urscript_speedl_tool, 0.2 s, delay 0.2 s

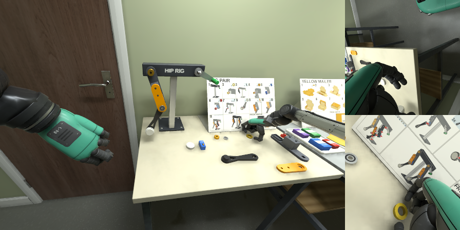R 430 404 529, 1 100 1, -38 -1 92, 26, tips 16 18 106, 16 76 107, 6 43 74, -10 40 66, -22 39 59. L -199 246 254, -10 70 70, -81 -47 35, 52, tips 15 -13 125, 24 -80 126, 6 -81 125, -10 -40 66, -21 -39 59. Base. Camera 407, 2 48 88, 100 -4 0

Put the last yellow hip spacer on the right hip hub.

speedl(in_tool([0.000, -0.002, 0.013, 0.00, 0.00, 0.00]), a=5) # right
rq_move(184) # right
set_thumb([0.000, 0.000, 0.000]) # right
set_index([0.000, 0.000, 0.000]) # right
set_middle([0.000, 0.000, 0.000]) # right
set_ring([0.000, 0.000, 0.000]) # right
set_little([0.000, 0.000, 0.000]) # right
speedl(in_tool([0.000, 0.000, 0.000, 0.00, 0.00, 0.00]), a=5) # left
rq_move(116) # left
set_thumb([0.000, 0.000, 0.000]) # left
set_index([0.000, 0.000, 0.000]) # left
set_middle([0.000, 0.000, 0.000]) # left
set_ring([0.000, 0.000, 0.000]) # left
set_little([0.000, 0.000, 0.000]) # left
set_base([0.000, 0.000, 0.00])
